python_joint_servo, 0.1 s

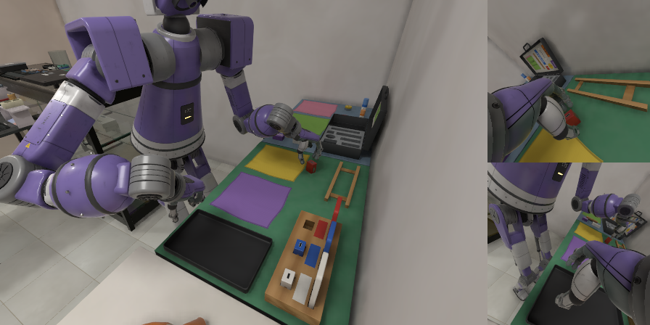R joints 25 54 -18 124 92 -92 -58, 260 -192 917, -17 -4 -99, -25 97 1, 64, tips 15 8 124, 24 86 126, 6 87 125, -10 41 66. L joints 15 18 -14 129 -29 -110 71, 365 286 886, 7 11 -99, -40 -91 -13, 42, tips 15 -18 125, 23 -76 126, 6 -75 126, -10 -41 66. Torso joints 481. Base. Camera 678 -409 1351, -57 61 -55, 74 67 -2
right.servo_j([0.445, 0.951, -0.319, 2.169, 1.612, -1.603, -1.015])
right.gripper.move(0.064)
right.move_thumb(0.015, 0.008, 0.124)
right.move_index(0.024, 0.086, 0.126)
right.move_middle(0.006, 0.087, 0.125)
right.move_ring(-0.010, 0.041, 0.066)
left.servo_j([0.266, 0.319, -0.250, 2.257, -0.508, -1.927, 1.238])
left.gripper.move(0.042)
left.move_thumb(0.015, -0.018, 0.125)
left.move_index(0.023, -0.076, 0.126)
left.move_middle(0.006, -0.075, 0.126)
left.move_ring(-0.010, -0.041, 0.066)
torso.move(0.481)
base.move(0.000, 0.000, 0.000)

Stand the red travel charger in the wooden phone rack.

right.servo_j([0.446, 0.951, -0.319, 2.169, 1.612, -1.604, -1.014])
left.servo_j([0.211, 0.256, -0.110, 2.256, -0.550, -1.880, 1.171])
left.move_ring(-0.010, -0.041, 0.065)
